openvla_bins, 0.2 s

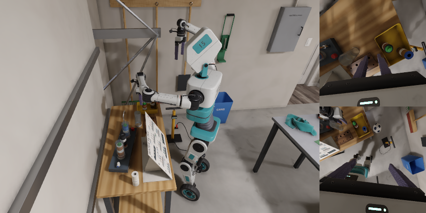R 169 -438 1615, -1 82 57, 45 -51 73, 128. L -158 -37 1687, 0 82 57, 29 -54 79, 36. Base. Camera 1105, 1 -82 -57

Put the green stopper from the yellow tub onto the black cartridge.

128 128 128 128 128 128 255 138 116 164 128 128 128 72 128 128 128
